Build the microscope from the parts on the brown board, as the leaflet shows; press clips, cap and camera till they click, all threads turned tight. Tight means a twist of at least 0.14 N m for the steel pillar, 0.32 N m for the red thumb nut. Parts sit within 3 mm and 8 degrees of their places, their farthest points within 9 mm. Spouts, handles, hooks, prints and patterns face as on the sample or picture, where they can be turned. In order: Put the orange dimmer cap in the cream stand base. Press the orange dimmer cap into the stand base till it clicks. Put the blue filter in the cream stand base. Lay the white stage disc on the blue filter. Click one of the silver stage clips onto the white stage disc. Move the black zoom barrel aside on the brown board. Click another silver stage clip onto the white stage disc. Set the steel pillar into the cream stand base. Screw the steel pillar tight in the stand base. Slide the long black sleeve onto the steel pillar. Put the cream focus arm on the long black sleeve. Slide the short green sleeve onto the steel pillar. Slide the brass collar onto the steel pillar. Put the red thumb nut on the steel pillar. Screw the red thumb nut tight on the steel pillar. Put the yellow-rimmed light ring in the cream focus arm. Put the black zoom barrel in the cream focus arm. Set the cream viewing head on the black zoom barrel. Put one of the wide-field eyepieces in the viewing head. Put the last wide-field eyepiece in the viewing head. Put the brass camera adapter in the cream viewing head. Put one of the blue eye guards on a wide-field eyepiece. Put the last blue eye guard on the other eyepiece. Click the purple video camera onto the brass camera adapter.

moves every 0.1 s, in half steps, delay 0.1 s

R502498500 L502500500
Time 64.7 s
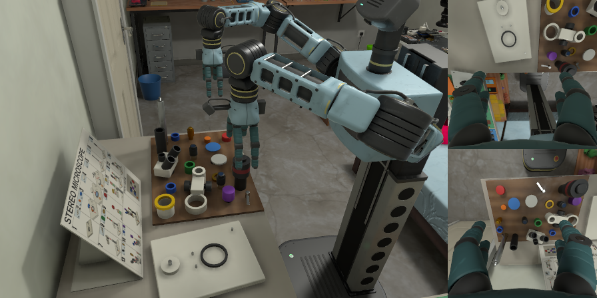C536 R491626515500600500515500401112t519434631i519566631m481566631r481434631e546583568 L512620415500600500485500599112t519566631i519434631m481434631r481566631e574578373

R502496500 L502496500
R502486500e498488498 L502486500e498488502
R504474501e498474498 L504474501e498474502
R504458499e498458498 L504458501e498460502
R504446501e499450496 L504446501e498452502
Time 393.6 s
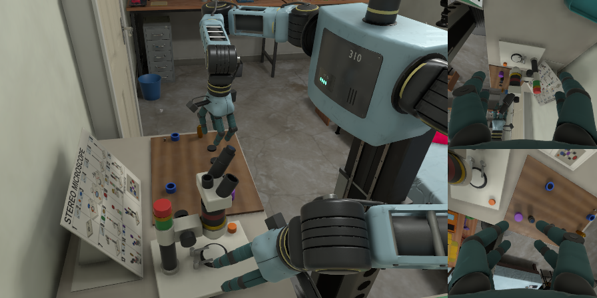C536 R496634450496600508438491578041t519471631i519529631m481528631r481472631e499574523 L516618335475584549411500454112t519566631i519434631m481434631r481566631e606563309

R521600591513468483500
R520606582513470483500
R519614569511470483500
R516618555509470482500
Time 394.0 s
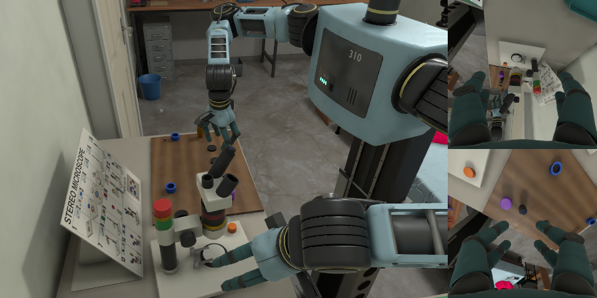C536 R499651465504599515424493565041t519471631i519529631m481528631r481472631e505579531 L516618335475584548411500454112t519566631i519434631m481434631r481566631e606563309

R511618540509470482500
R507606526507476486500
R507584515506482489500
R505562508502488494500
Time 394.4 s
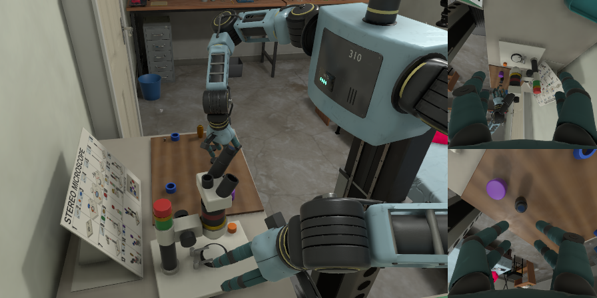C536 R501671471511597522414498552041t519471631i519529631m481528631r481472631e504585528 L516618335475584548411500454112t519566631i519434631m481434631r481566631e606563309

R503544503
R501530503
R501516503500498500500
hold
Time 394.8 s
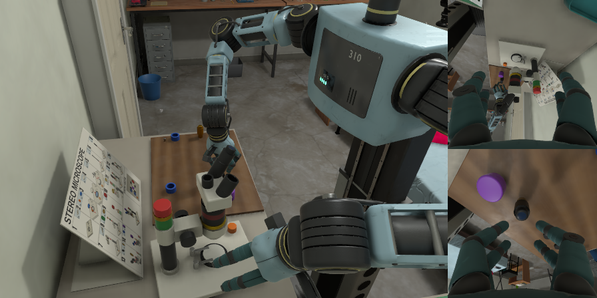C536 R501678472512597523412500548041t519471631i519529631m481528631r481472631e503588526 L516618335475584548411500454112t519566631i519434631m481434631r481566631e606563309

hold
hold
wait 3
R503498499
hold
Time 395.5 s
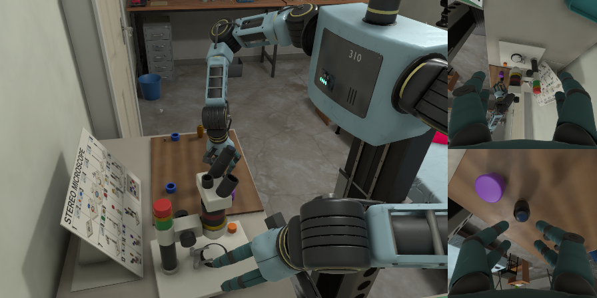C536 R501679472512596523412500548041t519471631i519529631m481528631r481472631e503588525 L516618335475584548411500454112t519566631i519434631m481434631r481566631e606563309

hold
hold
hold
R500516500
R500530500498502499500
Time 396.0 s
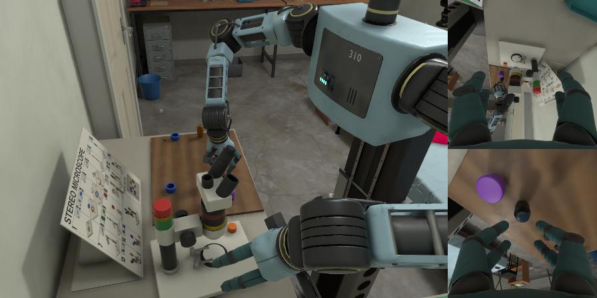C536 R501679472512596523412500548041t519471631i519529631m481528631r481472631e503588525 L516618335475584548411500454112t519566631i519434631m481434631r481566631e606563309

R502542501
R502542501
R502538501
R502530501
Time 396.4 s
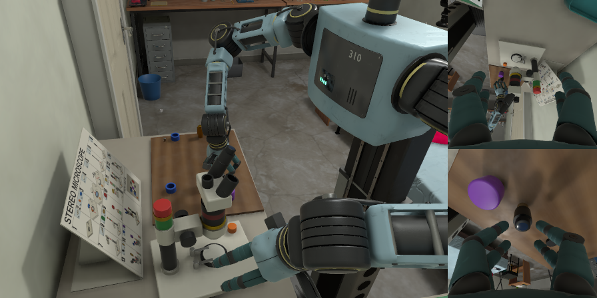C536 R501686472513597523413500549041t519471631i519529631m481528631r481472631e503591523 L516618335475584548411500454112t519566631i519434631m481434631r481566631e606563309

R502518501
hold
hold
hold
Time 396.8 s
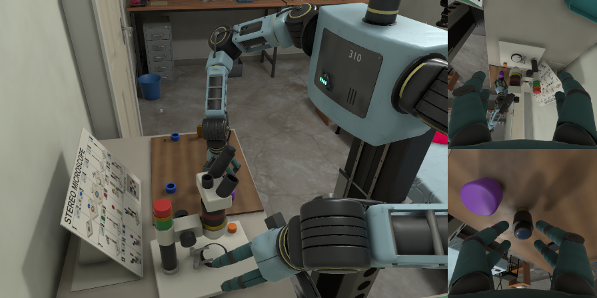C536 R501688472513597522413500548041t519471631i519529631m481528631r481472631e503592522 L516618335475584548411500454112t519566631i519434631m481434631r481566631e606563309

R501500503t500506500i500494500m500495500r500505500
R501502503t500512500i500488500m500489500r500511500
Rt500512500i500488500m500489500r500511500
Rt500512500i500488500m500489500r500511500
R502500501t500502499i500497499m500497500r500503500
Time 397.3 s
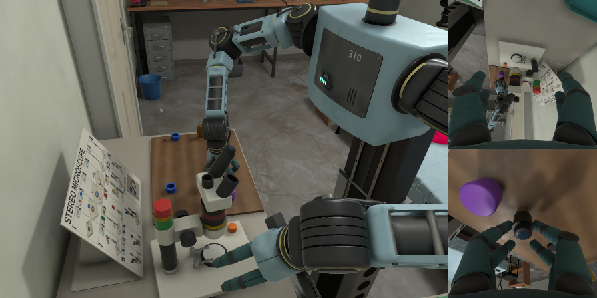C536 R501689472513597522413500548027t519480632i519523632m481517631r481483631e503592522 L516618335475584548411500454112t519566631i519434631m481434631r481566631e606563309

Rt500514494i500477491m500484493r500516493
Rt500526486i500460477m500469481r500531481
Rt500534480i500451465m500461470r500539470
Rt500532481m500471477r500529477
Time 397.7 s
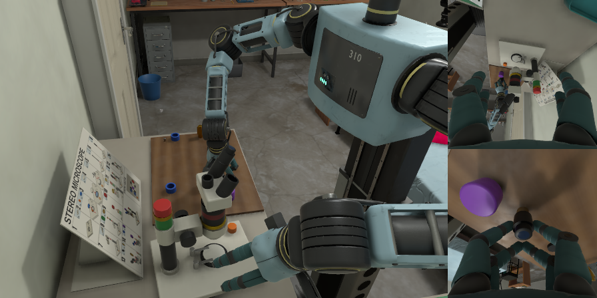C536 R501689472513597522413500548024t518482631i519522632m481505626r481495626e503592522 L516618335475584548411500454112t519566631i519434631m481434631r481566631e606563309

hold
R502492501t500531482r500528478
R502480501
R501458503
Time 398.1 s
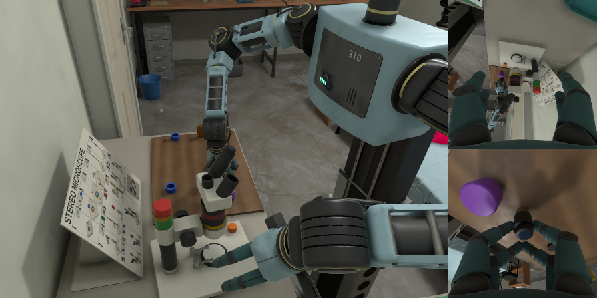C536 R501688472513597522413500548024t518482630i519522632m481505626r481495625e503592522 L516618335475584548411500454112t519566631i519434631m481434631r481566631e606563309

R501434503499502502500
R502408501498504506500
R500386500497508509500
R499370497496510511500e513444539
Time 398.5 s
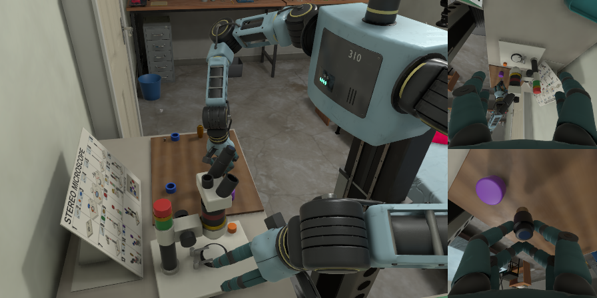C536 R501674471510597521414498550024t518482630i519522632m481505626r481495625e505586528 L516618335475584549411500454112t519566631i519434631m481434631r481566631e606563309

R495364492496512511500
R489364483496512511500
R480368473496514511500
R470374461496514511500
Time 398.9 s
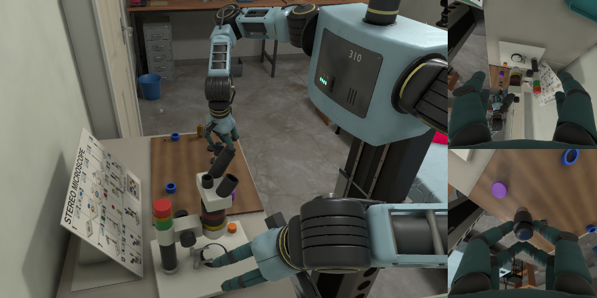C536 R499651469505598517418494556024t518482630i519522632m481505626r481495625e506578533 L516618335475584549411500454112t519566631i519434631m481434631r481566631e606563309

R462382447496514511500
R452392435494512511500
R443402423494512511500
R436414414493512512500e450470428
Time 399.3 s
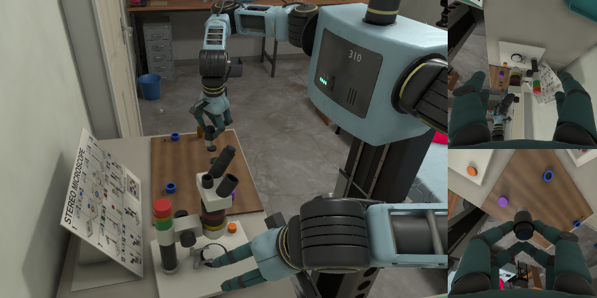C536 R491633459500599514423491563024t518482630i519522632m481505626r481495625e501573527 L516618335475584548411500454112t519566631i519434631m481434631r481566631e606563309

R432428406493512512500t500530483i500452465
R436436402493512512500
R445438396493512512500
R463436392491512512500
